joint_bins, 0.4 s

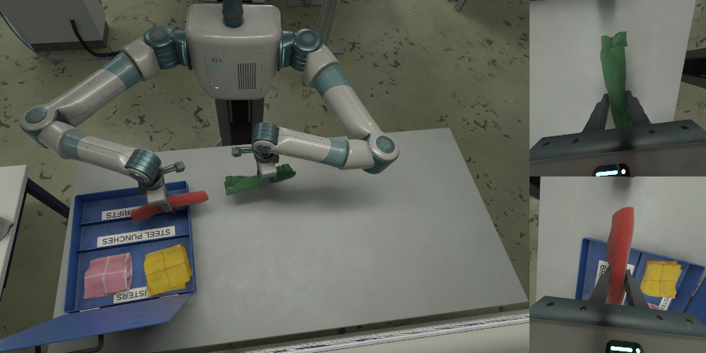R joints 89 46 -83 117 92 -96 -34, 539 -223 1032, 0 0 -100, 97 24 0, 31. L joints 84 31 -78 128 92 -100 21, 448 97 1032, 0 0 -100, -97 -24 0, 39. Torso joints 747. Base. Camera 952 60 2045, -45 4 -89, 1 100 4

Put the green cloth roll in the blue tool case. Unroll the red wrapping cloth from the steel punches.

128 128 128 128 128 128 128 50 128 128 128 128 128 128 128 66 128 130 123 127
